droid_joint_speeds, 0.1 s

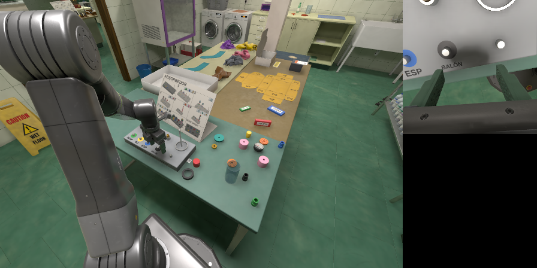R joints 40 36 98 0 46 51, 356 -333 104, 0 0 -100, -100 1 -1, 73. Torso joints 472. Base. Head -52 45. Camera -119 -66 696, 43 -56 -71, -79 -62 0

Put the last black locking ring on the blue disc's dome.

[0.42, -0.10, 0.38, 0.09, -0.21, -1.71, 0.34, 0.000, 0.000, 0.000, 0.00, 0.00, 0.00]
